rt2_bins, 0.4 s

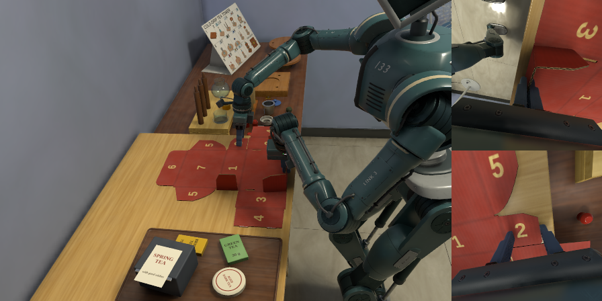R 515 -270 16, 12 7 -99, -10 -99 -8, 51. L 354 -29 54, -3 -27 -96, 99 -11 0, 3. Base. Camera 403 1023 878, 11 -81 -57, -99 -6 -10

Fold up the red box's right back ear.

0 129 132 147 137 127 129 139 128 128 128 128 128 128 247 128 128 128
